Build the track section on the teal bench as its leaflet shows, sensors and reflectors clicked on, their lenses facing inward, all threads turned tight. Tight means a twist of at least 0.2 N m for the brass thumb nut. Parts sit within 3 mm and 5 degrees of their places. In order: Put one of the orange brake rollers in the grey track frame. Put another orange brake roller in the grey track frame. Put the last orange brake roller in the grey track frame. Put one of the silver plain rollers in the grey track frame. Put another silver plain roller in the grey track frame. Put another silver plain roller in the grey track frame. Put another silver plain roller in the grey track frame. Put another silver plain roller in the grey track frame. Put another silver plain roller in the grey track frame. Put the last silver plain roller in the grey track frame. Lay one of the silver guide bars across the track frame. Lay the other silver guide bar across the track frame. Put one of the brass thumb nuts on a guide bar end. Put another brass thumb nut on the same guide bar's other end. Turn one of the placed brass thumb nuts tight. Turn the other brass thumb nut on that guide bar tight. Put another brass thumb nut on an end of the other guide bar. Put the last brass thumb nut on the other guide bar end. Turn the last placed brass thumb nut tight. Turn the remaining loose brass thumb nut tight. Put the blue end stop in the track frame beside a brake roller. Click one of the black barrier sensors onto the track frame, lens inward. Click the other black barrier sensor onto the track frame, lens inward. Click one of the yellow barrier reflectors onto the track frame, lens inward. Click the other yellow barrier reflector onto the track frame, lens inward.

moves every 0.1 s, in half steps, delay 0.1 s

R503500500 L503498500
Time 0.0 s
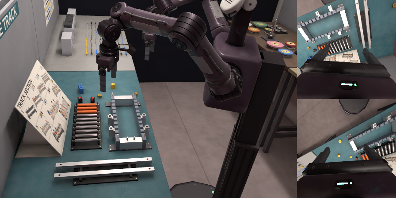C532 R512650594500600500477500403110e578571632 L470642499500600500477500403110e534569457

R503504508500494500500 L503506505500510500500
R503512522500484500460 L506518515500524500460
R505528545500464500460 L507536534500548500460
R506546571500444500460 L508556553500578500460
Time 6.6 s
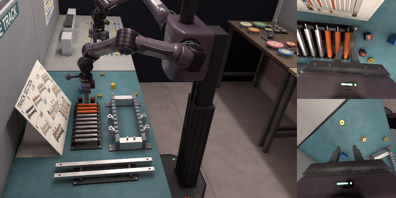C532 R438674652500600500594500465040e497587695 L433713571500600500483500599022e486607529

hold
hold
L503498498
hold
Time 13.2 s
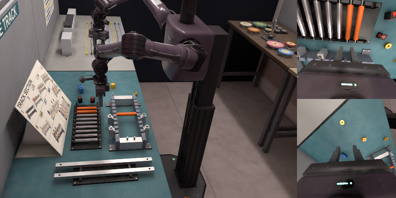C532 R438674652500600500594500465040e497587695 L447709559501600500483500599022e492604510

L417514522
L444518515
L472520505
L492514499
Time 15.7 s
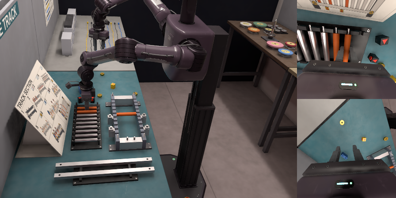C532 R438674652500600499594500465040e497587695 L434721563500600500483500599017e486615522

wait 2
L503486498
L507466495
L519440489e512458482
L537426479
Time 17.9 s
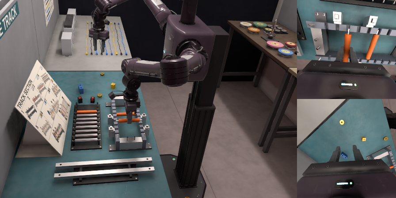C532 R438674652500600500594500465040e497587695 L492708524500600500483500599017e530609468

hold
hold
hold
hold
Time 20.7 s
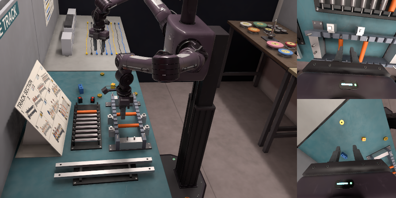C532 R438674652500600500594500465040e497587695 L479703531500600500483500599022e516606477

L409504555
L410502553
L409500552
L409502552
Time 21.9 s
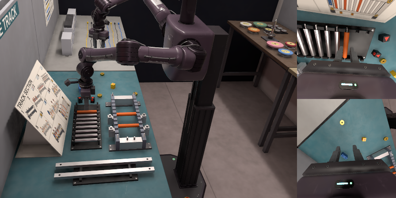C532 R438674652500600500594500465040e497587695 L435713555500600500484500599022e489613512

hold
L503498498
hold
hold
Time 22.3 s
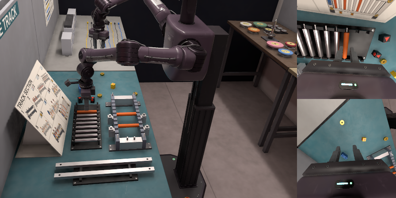C532 R438674652500600499594500465040e497587695 L435714556500600500484500599022e489613512

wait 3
L503498498
hold
hold
L504516495
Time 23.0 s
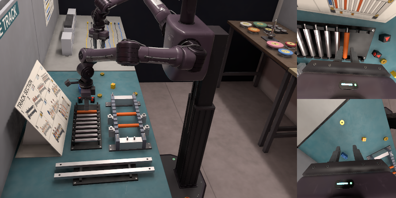C532 R438674652500600499594500465040e497587695 L435713555500600500484500599022e489613512

L504534495
L504536495
L502524499500498500478
L503514500
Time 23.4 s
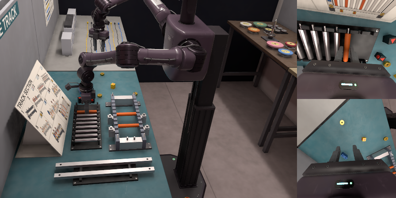C532 R438674652500600500594500465040e497587695 L435720555500600500483500599022e488617513

hold
L503500498
hold
hold
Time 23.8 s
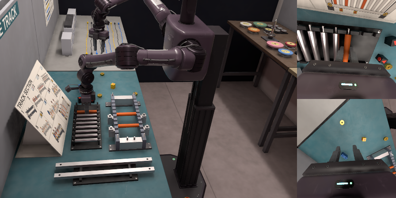C532 R438674652500600499594500465040e497587695 L435721555500600500483500598017e488618513

hold
hold
L503484498
L505466497
L515438490
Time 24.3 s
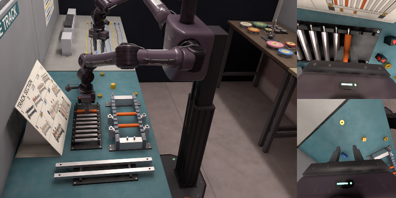C532 R438674652500600499594500465040e497587695 L435718555500600500483500598017e488616512

L529420479
L553428458e535452441
L575450440e547462425
L590474429e556480416
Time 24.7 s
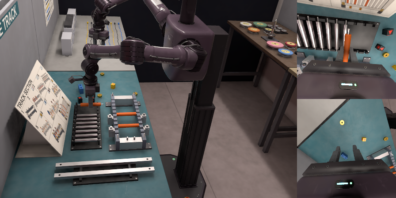C532 R438674652500600499594500465040e497587695 L446703546499600500483500598017e497606498

L595492426e563492416
L595500426e568498423
L595502426
L595502426
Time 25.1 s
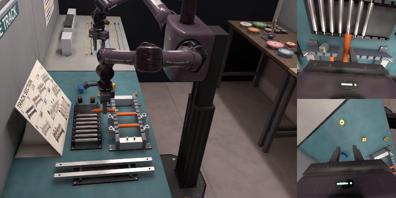C532 R438674652500600499594500465040e497587695 L466703530499600500483500598017e513605480

L593500427
L593500427
L591502431
L577510443
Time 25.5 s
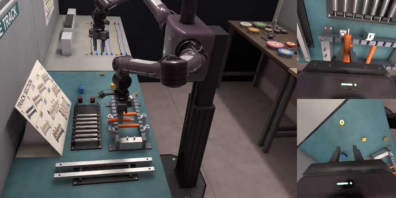C532 R438674652500600499594500465040e497587695 L486703514499600500483500599017e537610466

L558518457
L532524475
L511524492
L502514499
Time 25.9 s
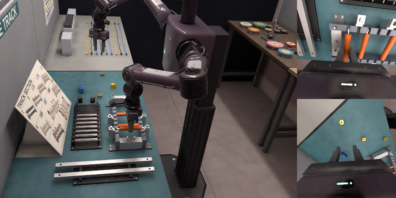C532 R438674652500600500594500465040e497587695 L494708508500600500483500598017e547615462

L501506502
hold
hold
hold
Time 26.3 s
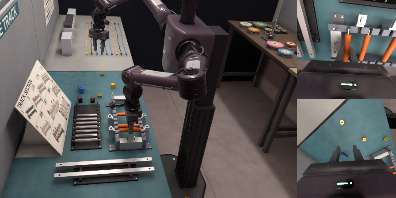C532 R438674652500600500594500465040e497587695 L494709508500600500483500599017e546616462

hold
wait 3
L501498502
hold
hold
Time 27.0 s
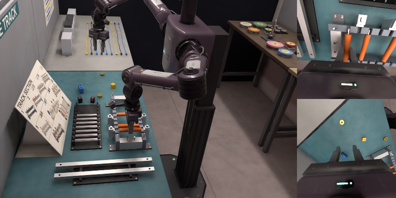C532 R438674652500600500594500465040e497587695 L494709508500600500483500598017e546615462

L503520500
L503536500500502500510
L501530502500502500505
L501516502
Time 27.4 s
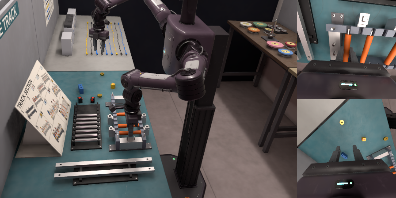C532 R438674652500600500594500465040e497587695 L494714508500600500483500599017e544617463

hold
L503500500500500500500
hold
hold
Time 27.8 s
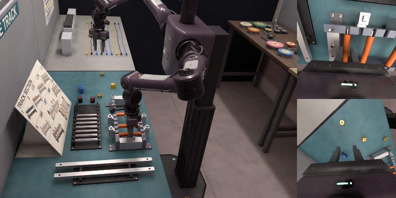C532 R438674652500600500594500465040e497587695 L494715509500600500483500599022e544617463

hold
hold
hold
L503482500
L497462500
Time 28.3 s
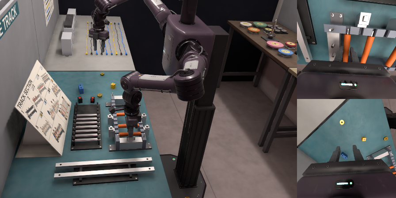C532 R438674652500600500594500465040e497587695 L494715508500600500484500599022e545617463

L475444496
L450438491
L422458487
L401484484
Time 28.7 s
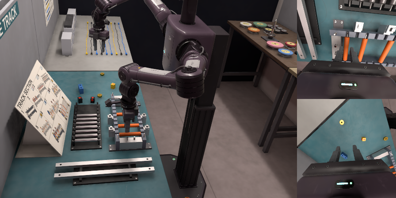C532 R438674652500600500594500465040e497587695 L486703507500600500483500599022e539612464

L394498484
L392498483
L395498483e421486544
L400502483e423488550
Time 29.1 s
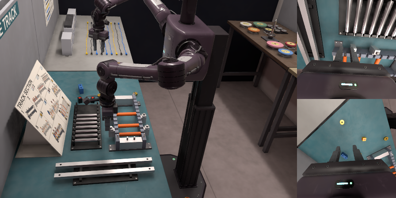C532 R437674652500600500594500465040e497587695 L465703504501600500483500599022e526610470

L416524486
L439544489
L468548493
L493538497
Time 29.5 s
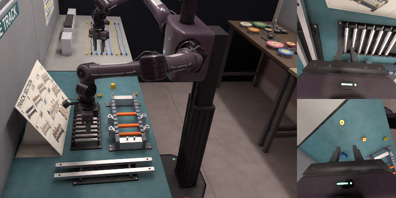C532 R438674652500600500594500465040e497587695 L445709501501600500484500599022e510612480

L504522499
L504508499
hold
hold
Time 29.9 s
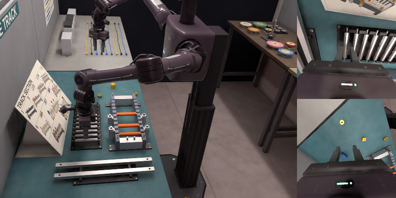C532 R438674652500600500594500465040e497587695 L445714500500600500483500599022e510613480

hold
L503516498
L503532498
L503534498
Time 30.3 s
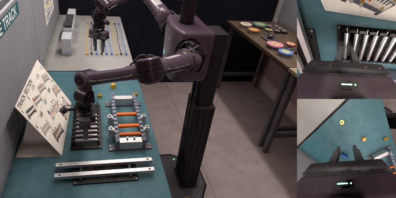C532 R438674652500600500594500465040e497587695 L445715500500600500483500599022e510614480

L503524498500500500478
L503514500
L503506500
hold
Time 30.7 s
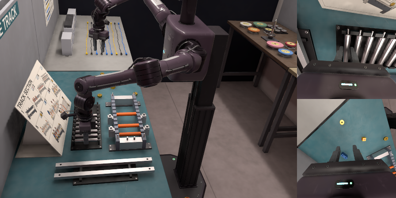C532 R438674652500600500594500465040e497587695 L445721500500600500484500599022e508617481

hold
L503498500
hold
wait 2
L503484500
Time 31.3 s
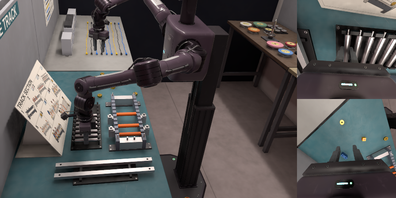C532 R438674652500600500594500465040e497587695 L445721500500600500484500599017e508617481

L503466500
L504438502
L512418504
L539426514
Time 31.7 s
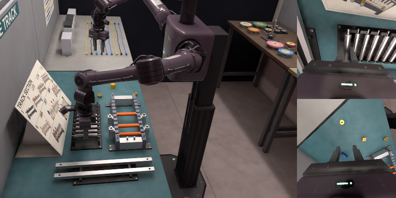C532 R438674652500600500594500465040e497587695 L445709500500600500483500599017e512612479

L569450522500500500500e545476471
L587474527e551484469
L595492531
L596500532
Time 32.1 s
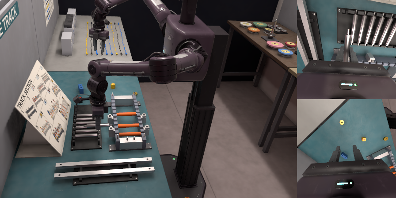C532 R438674652500600500594500465040e497587695 L463702506499600500484500599017e524609471

L596500532
L596502532
L594502532
L581510528
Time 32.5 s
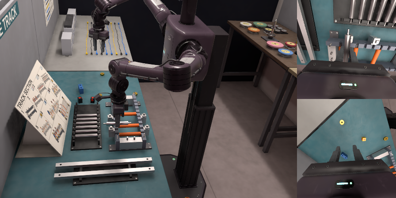C532 R438674652500600500594500465040e497587695 L484703513500600500483500599017e536612466

L565518523e520508491
L541524513
L515524504
L504516502
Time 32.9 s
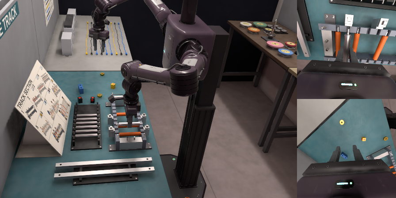C532 R438674652500600500594500465040e497586695 L493707516500600500483500599017e539614464

L500506500
hold
hold
hold
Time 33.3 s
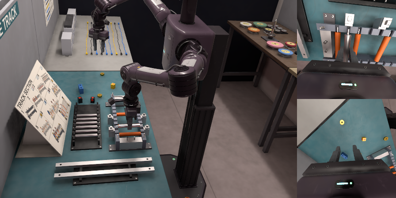C532 R438674652500600500594500465040e497587695 L493709516500600500483500599017e538614464

hold
hold
L501518502
L500536503500500500510
L500530500500500500505
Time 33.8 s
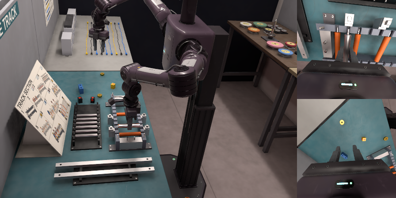C532 R438674652500600500594500465040e497587695 L493711516500600500483500599017e538615464

L502514499
hold
L501500502
hold
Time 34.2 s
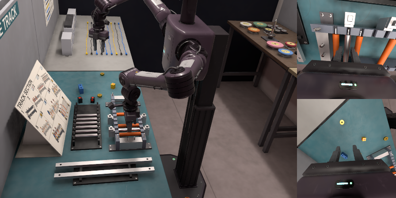C532 R438674652500600500594500465040e497587695 L492715516500600500483500599022e536616465

hold
hold
hold
L503482500
L500462500
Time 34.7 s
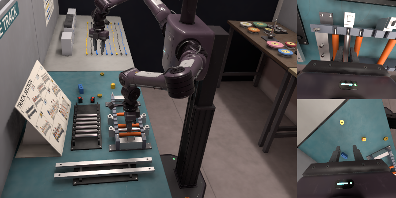C532 R438674652500600500594500465040e497587695 L492715516500600500483500599022e536616465

L478444496
L450438491e478466513
L422458487
L401482484
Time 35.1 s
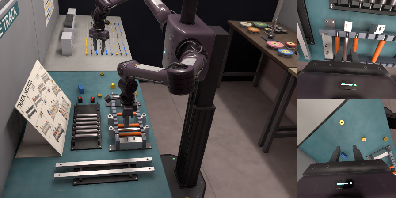C532 R438674652500600500594500465040e497587695 L484703515500600500483500599022e533610467

L395496483
L394498482
L394498482
L400502483e431496548
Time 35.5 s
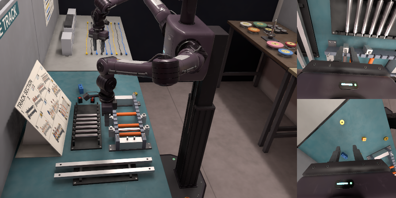C532 R437674652500600500594500465040e497587695 L463703511501600500483500599022e522609473

L419524486e439508545
L440546488e449522539
L468548493e465524527
L490536497
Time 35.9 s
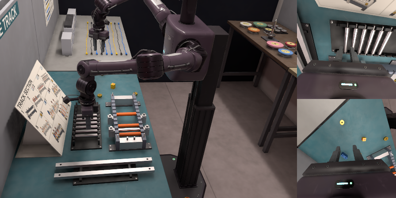C532 R438674652500600500594500465040e497587695 L444709508501600500483500599022e507612483

L504522499
hold
L504502499
hold
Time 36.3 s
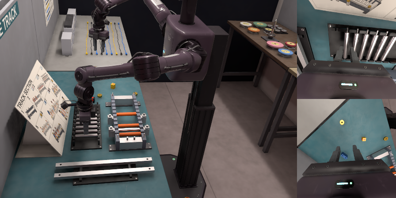C532 R438674652500600500594500465040e497587695 L443713508500600500484500599022e507613483

hold
hold
hold
hold
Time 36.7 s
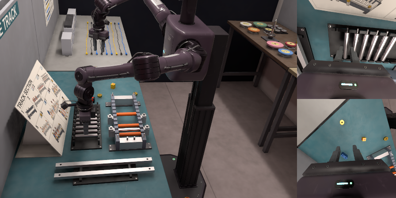C532 R438674652500600500594500465040e497587695 L443713508500600500483500599022e507613483

hold
L503516498
L503534498
L502534499498500501500
L502524499498500501478
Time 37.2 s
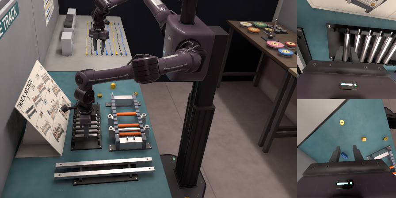C532 R438674652500600500594500465040e497587695 L443719508500600500483500599022e506616484

L503514500
hold
L503500500
hold
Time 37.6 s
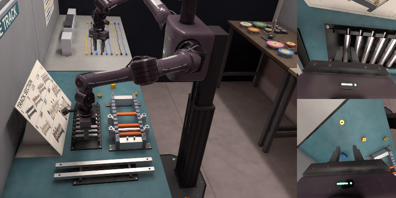C532 R438674652500600500594500465040e497587695 L443721508500600499483500599017e506617484

hold
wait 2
L503484500
L503464500
L506436501
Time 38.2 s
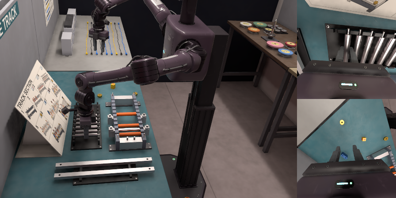C532 R438674652500600500594500465040e497587695 L443718508500600500483500599017e506615483

L513418505
L540428518
L567452533e534476476
L583476542e534486476
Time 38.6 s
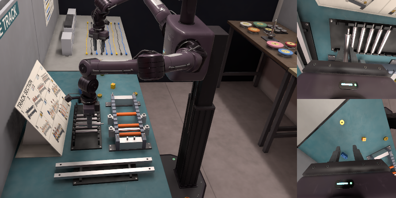C532 R438674652500600500594500465040e497587695 L451703512499600499483501599017e513609478

L591492546e531494478
L592500548
L592500548
L594502546
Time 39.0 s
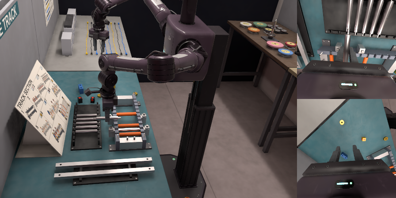C532 R438674652500600500594500465040e497587695 L469702521499600499483501599017e519608474

L591502546
L580510541
L565518533e497506500
L538524520e491506504
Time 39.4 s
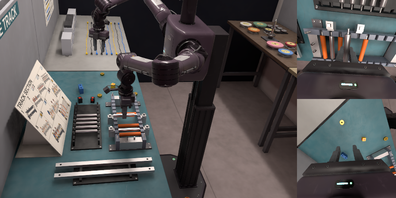C532 R438674652500600500594500465040e497587695 L488705531499600499483501599017e523610472

L516524508e493508500
L506516501
L502506499
hold
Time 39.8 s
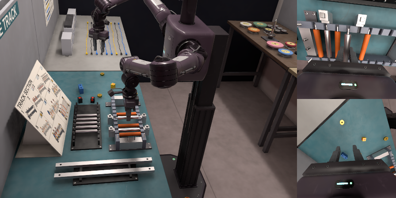C532 R438674652500600500594500465040e497587695 L490709532500600500483500599017e522612472

L503500500
hold
hold
hold
L502516499
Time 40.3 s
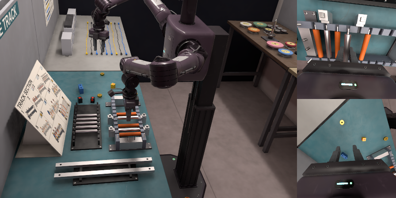C532 R438674652500600500594500465040e497587695 L490709532500600500483500599017e522612472

L502534499501500502510
L502530499501500502505
L503516500500500500500
hold
